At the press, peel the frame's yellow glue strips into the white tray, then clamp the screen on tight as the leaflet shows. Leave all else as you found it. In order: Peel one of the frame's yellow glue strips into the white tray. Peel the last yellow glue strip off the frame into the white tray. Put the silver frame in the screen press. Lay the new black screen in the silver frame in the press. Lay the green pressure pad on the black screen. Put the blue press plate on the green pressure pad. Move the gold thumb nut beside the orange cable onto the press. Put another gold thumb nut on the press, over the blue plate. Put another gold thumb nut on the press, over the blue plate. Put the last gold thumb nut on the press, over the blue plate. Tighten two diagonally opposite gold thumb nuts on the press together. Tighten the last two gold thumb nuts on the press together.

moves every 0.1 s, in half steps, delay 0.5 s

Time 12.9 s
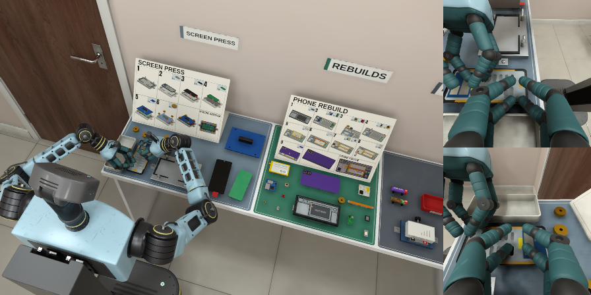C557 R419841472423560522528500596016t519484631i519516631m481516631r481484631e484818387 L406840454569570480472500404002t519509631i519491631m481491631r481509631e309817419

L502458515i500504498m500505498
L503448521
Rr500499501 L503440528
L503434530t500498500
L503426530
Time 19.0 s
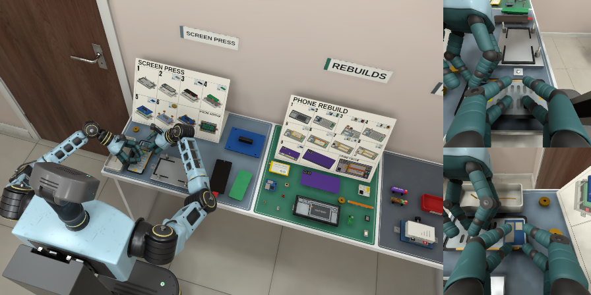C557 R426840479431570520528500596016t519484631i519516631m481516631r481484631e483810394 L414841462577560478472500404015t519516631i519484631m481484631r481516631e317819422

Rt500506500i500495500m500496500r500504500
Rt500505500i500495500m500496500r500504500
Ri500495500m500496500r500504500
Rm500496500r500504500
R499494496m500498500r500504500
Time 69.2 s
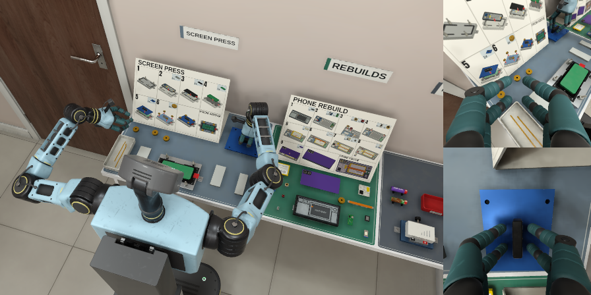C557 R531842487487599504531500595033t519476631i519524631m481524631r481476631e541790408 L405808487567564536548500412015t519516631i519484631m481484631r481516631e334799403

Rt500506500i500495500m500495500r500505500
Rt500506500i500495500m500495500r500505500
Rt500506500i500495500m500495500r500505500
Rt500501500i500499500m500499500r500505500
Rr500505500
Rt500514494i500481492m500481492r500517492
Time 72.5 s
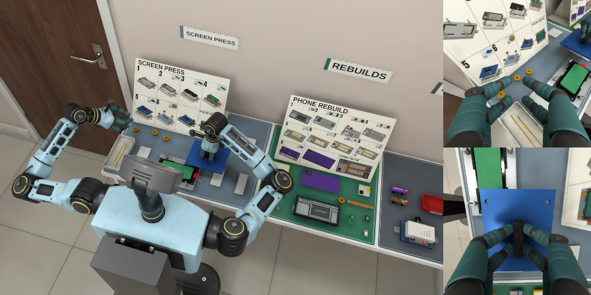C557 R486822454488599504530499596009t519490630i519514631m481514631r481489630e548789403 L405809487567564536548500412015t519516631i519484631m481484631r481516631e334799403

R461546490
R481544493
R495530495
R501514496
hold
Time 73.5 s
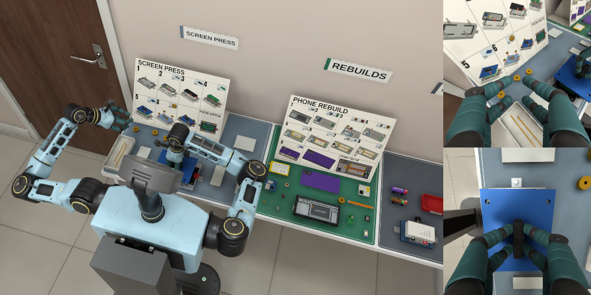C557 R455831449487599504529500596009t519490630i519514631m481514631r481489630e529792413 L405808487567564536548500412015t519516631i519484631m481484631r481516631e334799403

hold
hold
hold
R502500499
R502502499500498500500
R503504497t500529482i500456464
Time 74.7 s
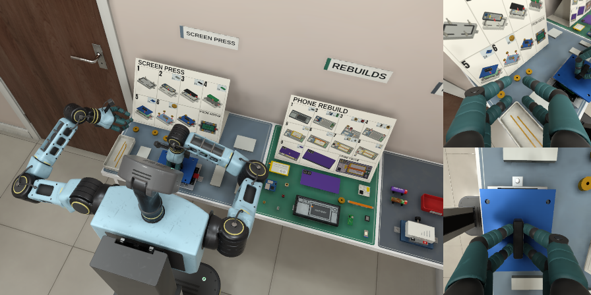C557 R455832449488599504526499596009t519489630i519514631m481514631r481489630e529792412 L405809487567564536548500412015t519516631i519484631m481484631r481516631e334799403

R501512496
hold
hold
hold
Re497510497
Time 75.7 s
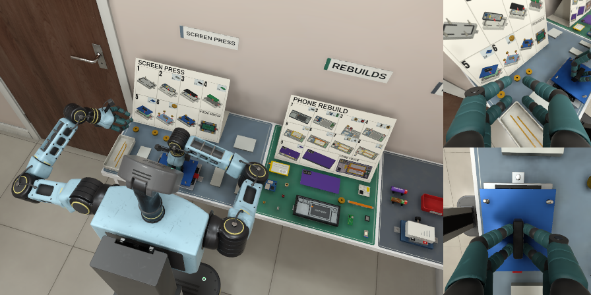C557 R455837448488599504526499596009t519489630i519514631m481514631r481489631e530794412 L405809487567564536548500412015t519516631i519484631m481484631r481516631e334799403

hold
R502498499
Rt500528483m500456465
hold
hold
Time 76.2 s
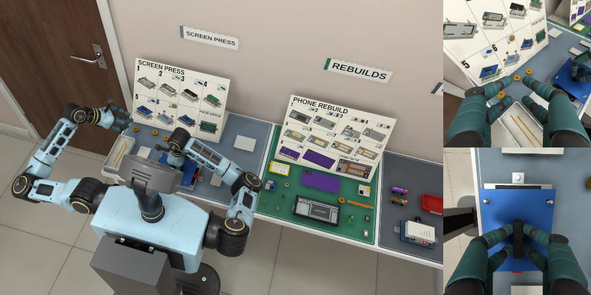C557 R455837448487599504526499597009t519489630i519514631m481514631r481489631e525805408 L405809487567564536548500412015t519516631i519484631m481484631r481516631e334799403

R500500498t500518491i500469482m500470482r500528483
Rt500503499i500494498m500494498r500505498
Rt500498500i500502500m500502500r500498500
Rt500497500i500504500m500504500r500497500
Rt500492500i500508500m500508500r500492500
Rt500483500i500515500m500516500r500484500
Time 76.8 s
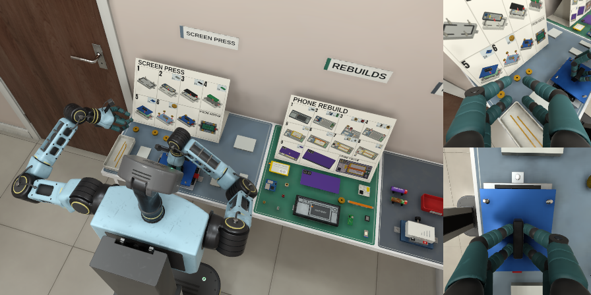C557 R455837449488599504526499596009t519489630i519514631m481514631r481489631e521811405 L405809487567564536548500412015t519516631i519484631m481484631r481516631e334799403

Rt500485500i500511500m500511500r500486500
Rt500492500i500506500m500506500r500491500
Rr500497500
hold
hold
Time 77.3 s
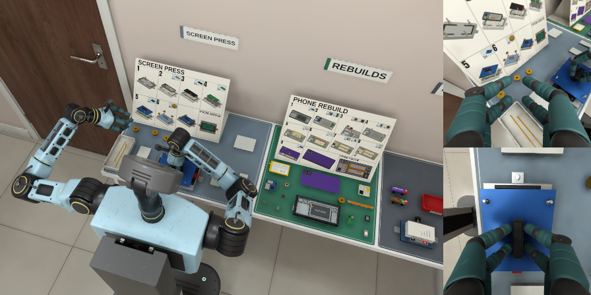C557 R455837449488599504526499596021t519483631i519520631m481519631r481483631e521811406 L405809487567564536548500412015t519516631i519484631m481484631r481516631e334799403

R501498496
R503488497e507488506
R507466496502502500500e518466517
R522448495501508502500e538450520
R545444493503516505500e565446512
R573454488502524509500e593450492
R601470484503532511500e619454468
R620484481505540514500e630470442
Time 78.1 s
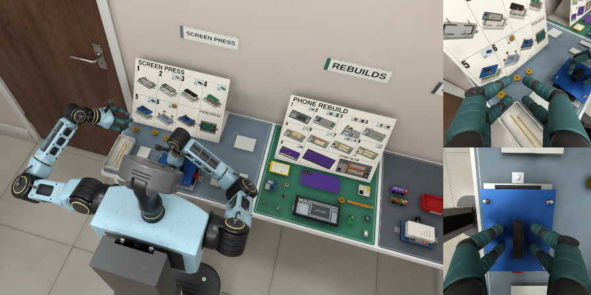C557 R455837448488599504526499596041t519472631i519529631m481528631r481472631e521811406 L405809487567564536548500412015t519516631i519484631m481484631r481516631e334799403

R635492479506544516500
R642496476506548516500
R647496473509548515500
R649498474509550513500
R649498474512550511500
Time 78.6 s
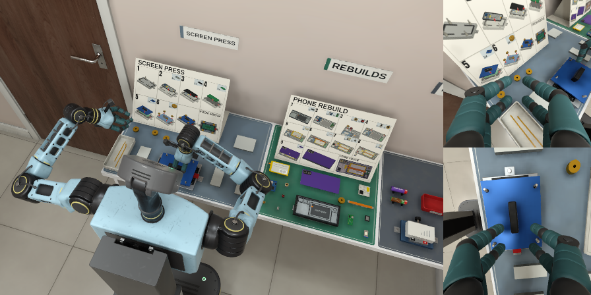C557 R465828447485598508538498593041t519472631i519529631m481528631r481472631e536801406 L405808487567564536548500412015t519516631i519484631m481484631r481516631e334799403

R649498474512550511500
R649498472512550509500
R648496471514548510500
R648496471515548508500
R646496471515548506500
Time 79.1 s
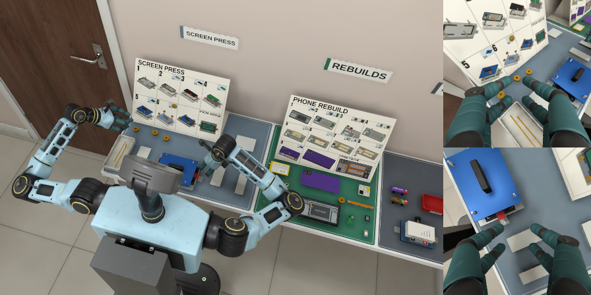C557 R494826443478595521566499575041t519472631i519529631m481528631r481472631e561799385 L405808487567564536548500412015t519516631i519484631m481484631r481516631e334799403

R646496471516550504500
R646496471516550504500
R646496471518550502500
R646496469518550502500
R644496468518548501500
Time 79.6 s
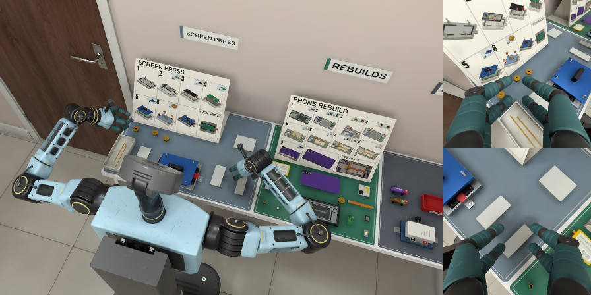C557 R526826438481591537589500546041t519472631i519529631m481528631r481472631e575788353 L405808487567564536548500412015t519516631i519484631m481484631r481516631e334799403

R644496468517548498500
R642496468517550498500
R642496468517550496500
R642496468517550496500
R642498468518550494500
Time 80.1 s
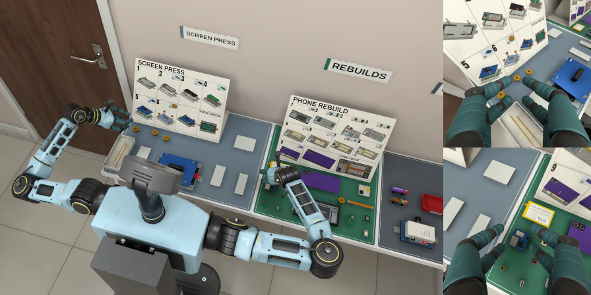C557 R556825433494585552599500512041t519472631i519529631m481528631r481472631e573764330 L405808487567564536548500412015t519516631i519484631m481484631r481516631e334799403

R640498467516550494500e500506494
R638502469517550492500
R633510470515550489500
R625522472515548489500
R605538477513544489500
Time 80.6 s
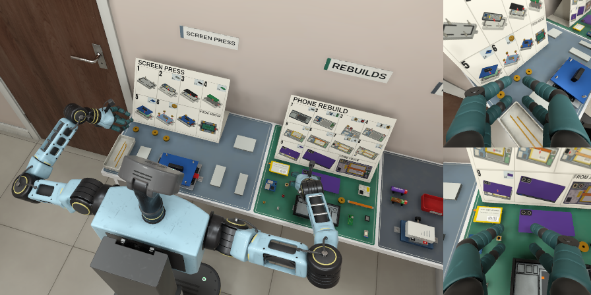C557 R587825427515578561597500476041t519472631i519529631m481528631r481472631e568753323 L405808487567564536548500412015t519516631i519484631m481484631r481516631e334799403

R581546483511538490500
R556546489508530492500
R534536494506520493500
R517522496503512497500
hold
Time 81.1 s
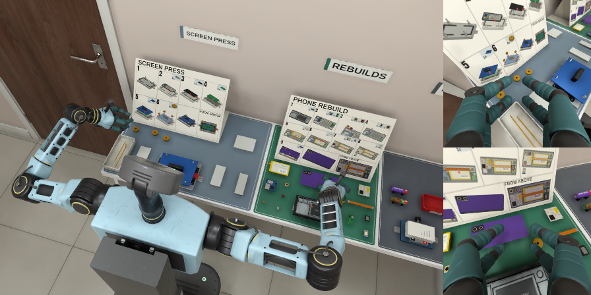C557 R617826421540569560583500444041t519472631i519529631m481528631r481472631e569756323 L405808487567564536548500412015t519516631i519484631m481484631r481516631e334799403

hold
hold
hold
hold
R498498501
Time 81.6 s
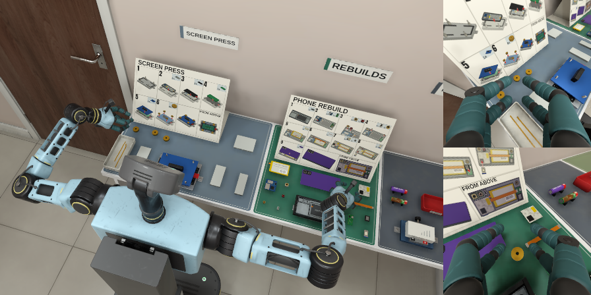C557 R630834418555563554570501429041t519472631i519529631m481528631r481472631e572764326 L405808487567564536548500412015t519516631i519484631m481484631r481516631e334799403

R496498501
hold
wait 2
R495518495i500499500m500499500r500501500
R492538490498500500500t500501500
R492550492
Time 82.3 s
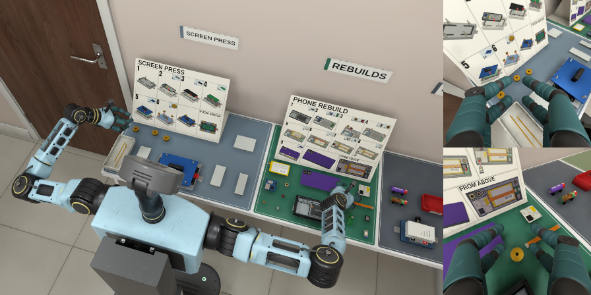C557 R630834418556563554569500428041t519472631i519529631m481528631r481472631e572765326 L405808487567564537548500412015t519516631i519484631m481484631r481516631e334799403

R495548495i500499500
R497534497
hold
hold
hold
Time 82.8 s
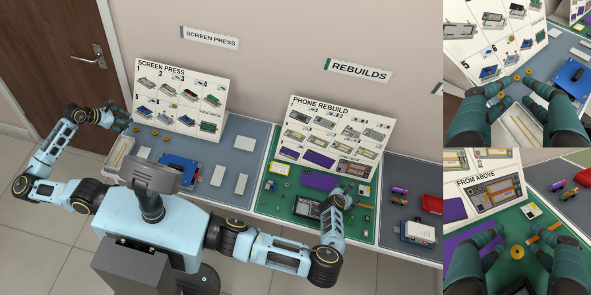C557 R629838418556563554569500428040t519472631i519528631m481528631r481472631e572765326 L405808487567564537548500412015t519516631i519484631m481484631r481516631e334799403

hold
Rt500511500i500489500m500489500r500511500
Rt500503500i500494499m500494499r500505499
Rt500503500i500496500m500496500r500504500
Rt500504500i500495500m500495500r500505500
Rt500504499i500495499m500495499r500505499
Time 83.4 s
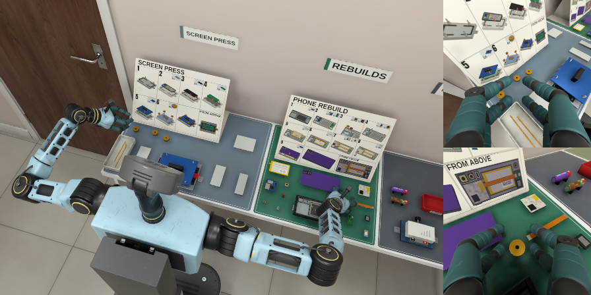C557 R628844417556564553569500428039t519473631i519527631m481527631r481473631e573768328 L405808487567564537548500412015t519516631i519484631m481484631r481516631e334799403

Rt500504500i500496500m500496500r500504500
Rt500501500i500497499m500496499r500504499
Rt500504498i500493497m500491497r500508497
Rt500507497i500489495m500486495r500513495
Ri500490496
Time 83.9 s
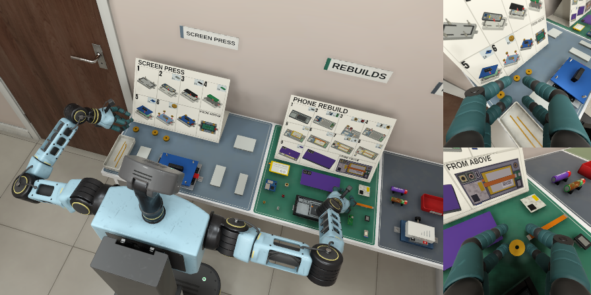C557 R628844417556564553569500428024t519480631i519520631m481520631r481479631e573768328 L405808487567564537548500412015t519516631i519484631m481484631r481516631e334799403

Rt500503499i500494498
hold
hold
hold
R499484498
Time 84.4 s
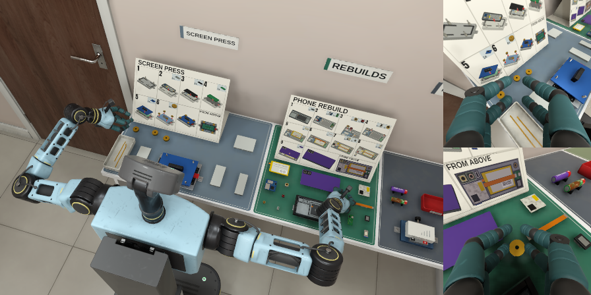C557 R628844417556564553569500428008t519486629i519510628m481519631r481481631e573768328 L405808487567564537548500412015t519516631i519484631m481484631r481516631e334799403

R499458498
R494430500
R481410503500496500500
R458412510500490498500
R434428516500482498500
R407452524500474500500
R389474530500468500500
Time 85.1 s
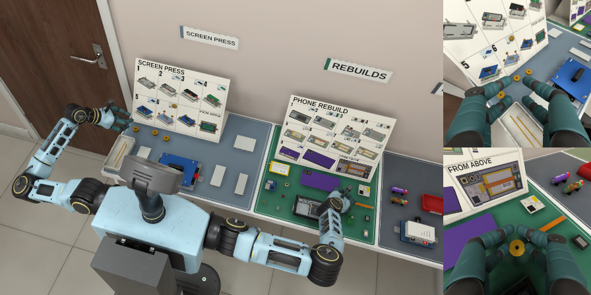C557 R629841417556564553569500428002t519488628i519507627m481519631r481481631e572767327 L405808487567564537548500412015t519516631i519484631m481484631r481516631e334799403

R374488532500464500500
R367496535500462500500
R363498536500460502500
R363500536501460502500
R363500536501460502500
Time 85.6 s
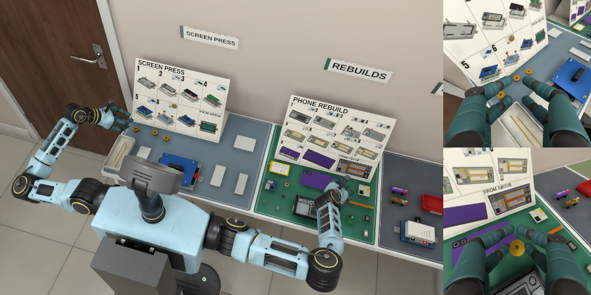C557 R619826420552563558575499434002t519488628i519507627m481519631r481481631e569759322 L405808487567564537548500412015t519516631i519484631m481484631r481516631e334799403

R361498535502460500500
R361498535500460500500
R361498535500460500500
R361498535500460502500
R363498536500460502500
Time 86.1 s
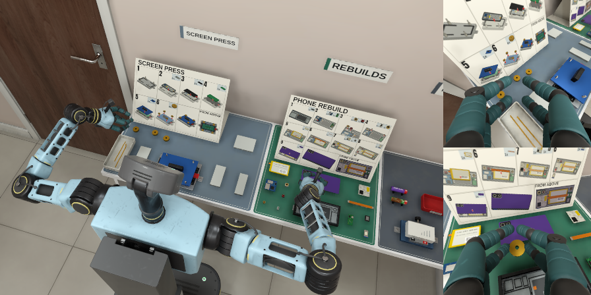C557 R592824428535564569590499456002t519488628i519506627m481519631r481481631e568757320 L405808487567564537548500412015t519516631i519484631m481484631r481516631e334799403

R363498536500460502500
R364498534500460500500
R366498534502460500500
R364498534502460500500
R366496534500460502500
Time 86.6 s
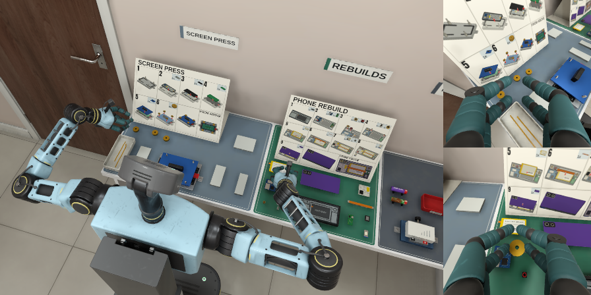C557 R563824436514564576598499482002t519488628i519506627m481519631r481481631e570761324 L405808487567564537548500412015t519516631i519484631m481484631r481516631e334799403

R363496536500462502500
R366496534500462502500e493586599
R364496534502462500500e483578607
R366496534502460500500
R364496534500460500500
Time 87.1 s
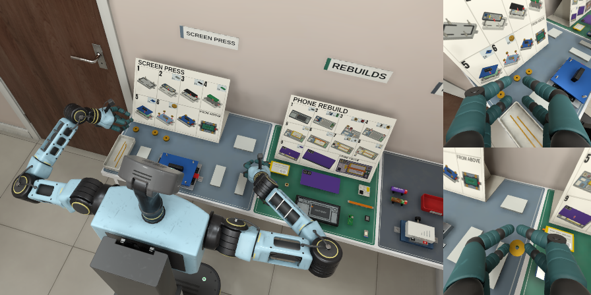C557 R533824443492564577599499511002t519488628i519506627m481519631r481481631e575773336 L405808487567564537548500412015t519516631i519484631m481484631r481516631e334799403

R368500533500462500500
R375502530500464500500
R390512526500466500500
R408528522500468502500
R432538516501472502500
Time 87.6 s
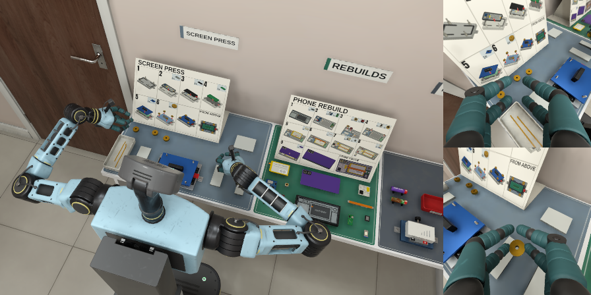C557 R504823451471564571593499538002t519488628i519506627m481519631r481481631e574791357 L405808487567564537548500412015t519516631i519484631m481484631r481516631e334799403

R454542511501480502500
R476536504500486500500
R489522501500494500500
hold
hold
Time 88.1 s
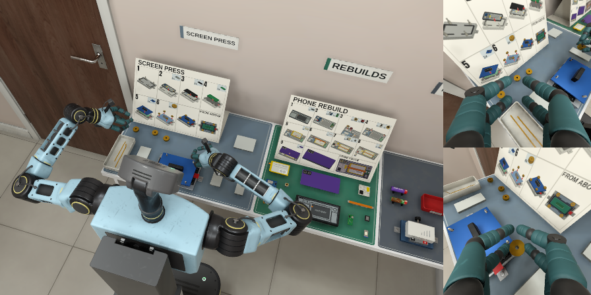C557 R478825458454564561579499561002t519488628i519506627m481519631r481481631e564801378 L405809487567564537548500412015t519516631i519484631m481484631r481516631e334799403

hold
hold
R503498497
hold
R503496495
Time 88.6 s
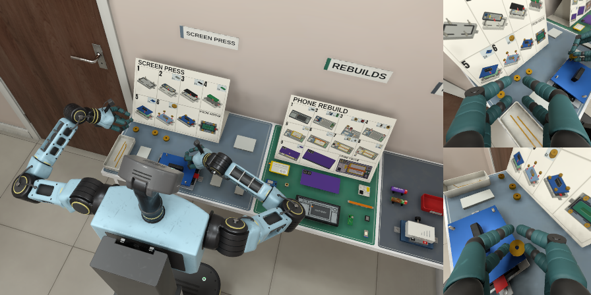C557 R472831459448564556573499569002t519488628i519506627m481519631r481481631e560805381 L405808487567564537548500412015t519516631i519484631m481484631r481516631e334799403

R502496490
hold
hold
hold
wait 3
R503498497
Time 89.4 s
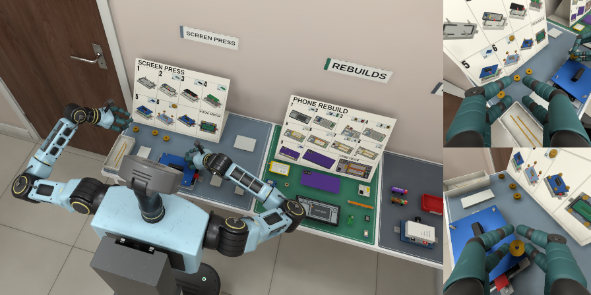C557 R472831458448564556573500568002t519488628i519506627m481519631r481481631e561804380 L405808487567564536548500412015t519516631i519484631m481484631r481516631e334799403

hold
R503498497
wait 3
R500500498
R498504500
R499508498
R500510498
R500512498
R500512498
R500512498
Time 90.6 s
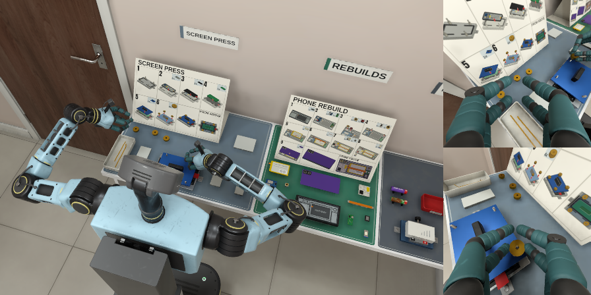C557 R472831458448564556573500568002t519488628i519506627m481519631r481481631e561804380 L405808487567564536548500412015t519516631i519484631m481484631r481516631e334799403

hold
hold
hold
Rm500488496
hold
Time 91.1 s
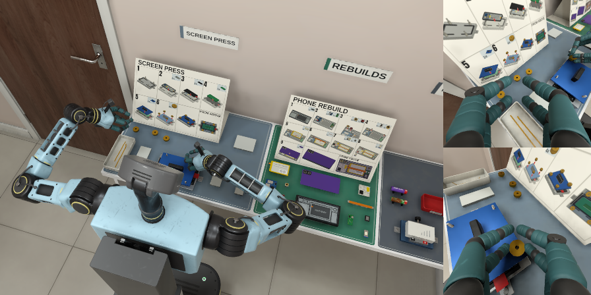C557 R472834458448564556573500568002t519488628i519506627m481519631r481481631e561805380 L405808487567564536548500412015t519516631i519484631m481484631r481516631e334799403

Re492520492
Re478546482
Re465566475
Re455574472
Re450574471
Re456558477
hold
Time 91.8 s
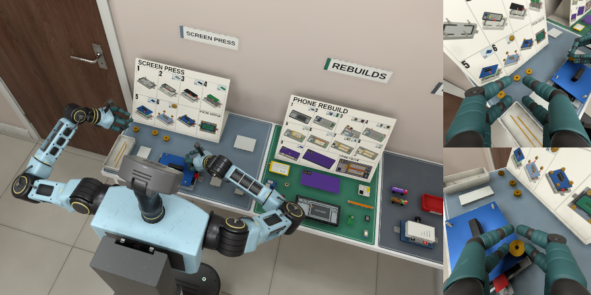C557 R472834458448564556573500568002t519488628i519506627m481518631r481481631e560806379 L405808487567564536548500412015t519516631i519484631m481484631r481516631e334799403

hold
hold
hold
Rt500499500i500502500m500489496r500511496 Lt500510500i500490500m500490500r500510500
Rt500494501i500508502m500496498r500504498 Lt500511500i500489500m500489500r500511500
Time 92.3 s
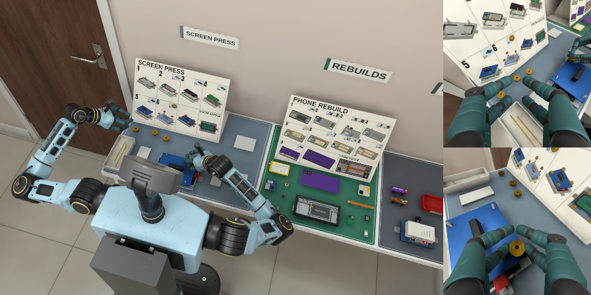C557 R472834458447564556573500569002t519488628i519506627m481518631r481481631e552820374 L405808487567564536548500412015t519516631i519484631m481484631r481516631e334799403

Rt500488503i500517504m500505500r500496500 Li500490500r500510500
Rt500486503i500519504m500508501r500493501
Rm500509501r500492501
hold
Rm500503500r500497500
hold
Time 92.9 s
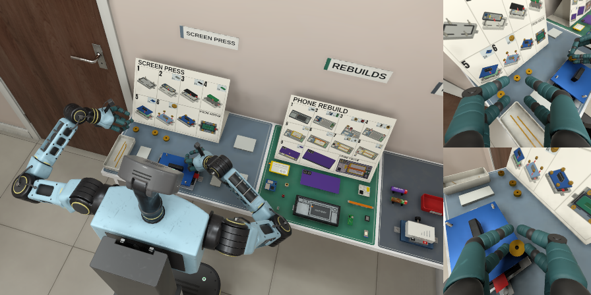C557 R472834458448564556573500568006t519487628i519508627m481519631r481480630e550821373 L405808487567564536548500412028t519523631i519478631m481478632r481522631e334799403

L511502499500502500500
L531512502500506502500
R503486497 L556526506500510502500
R507462498 L580540510499514504500e509466554
R519442497 L596550514499516504500e530500567
